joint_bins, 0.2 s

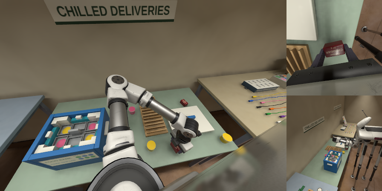R joints 3 99 107 139 97 72 -54, 353 -290 50, 1 1 -100, -100 -4 -1, 60. Torso joints 603. Base. Camera 246 -32 658, 66 -28 -70, -39 -92 0

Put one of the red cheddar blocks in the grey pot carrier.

102 139 113 130 110 130 149 129 128 128 128 128
